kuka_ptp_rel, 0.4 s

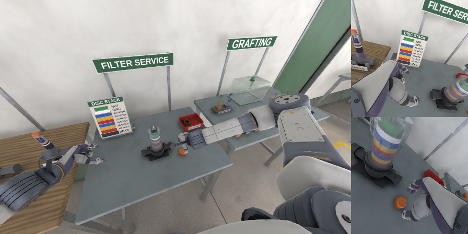R joints 88 53 -121 120 29 -59 94, 496 -206 63, 0 0 -100, 100 0 0, 52, tips 15 13 124, 24 80 126, 6 80 125, -10 40 66, -22 39 59. L joints 25 69 -42 128 32 -38 104, 515 192 192, 26 -72 -64, -94 -33 -1, 49, tips 15 -3 124, 15 -90 126, 6 -43 74, -10 -40 66, -21 -39 60. Torso joints 729. Base. Camera 130 -29 649, 71 -26 -65, -34 -94 0

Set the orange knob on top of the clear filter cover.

R: PTP_REL {A1 -0.81, A2 -0.32, A3 0.00, A4 -0.64, A5 -0.71, A6 0.30, A7 0.37}
R: GRIP(52.6)
L: PTP_REL {A1 0.09, A2 -0.08, A3 -0.05, A4 -0.09, A5 0.09, A6 -0.04, A7 -0.10}
L: GRIP(48.5)
